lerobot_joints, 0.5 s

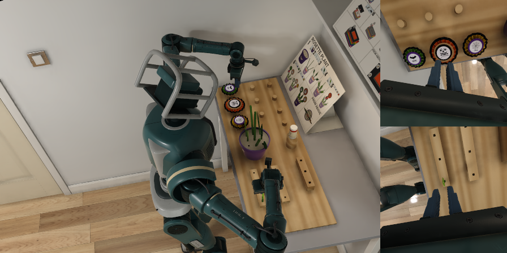R joints 89 55 -108 130 81 -58 -14, 329 -130 152, 1 31 -95, 100 -1 1, 17. L joints 89 91 -94 112 88 -85 -5, 352 452 200, 0 0 -100, -43 -90 0, 13. Torso joints 462. Base. Camera 49 -960 1609, 2 65 -76, 98 -15 -10
{"right_j1.pos": 88.7, "right_j2.pos": 55.2, "right_j3.pos": -108.2, "right_j4.pos": 130.4, "right_j5.pos": 80.8, "right_j6.pos": -58.0, "right_j7.pos": -14.0, "right_grip.pos": 15, "left_j1.pos": 88.6, "left_j2.pos": 91.0, "left_j3.pos": -94.2, "left_j4.pos": 111.5, "left_j5.pos": 88.0, "left_j6.pos": -84.6, "left_j7.pos": -4.7, "left_grip.pos": 12, "t1.pos": 462.3, "forward.pos": 0.0, "left.pos": 0.0, "turn_left.pos": 0.0}

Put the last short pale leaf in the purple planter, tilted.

{"right_j1.pos": 87.2, "right_j2.pos": 52.9, "right_j3.pos": -110.1, "right_j4.pos": 128.8, "right_j5.pos": 78.2, "right_j6.pos": -56.5, "right_j7.pos": -12.5, "right_grip.pos": 15, "left_j1.pos": 88.5, "left_j2.pos": 90.9, "left_j3.pos": -94.2, "left_j4.pos": 111.5, "left_j5.pos": 87.9, "left_j6.pos": -84.6, "left_j7.pos": -4.7, "left_grip.pos": 12, "t1.pos": 462.7, "forward.pos": 0.2, "left.pos": 0.2, "turn_left.pos": 0.0}
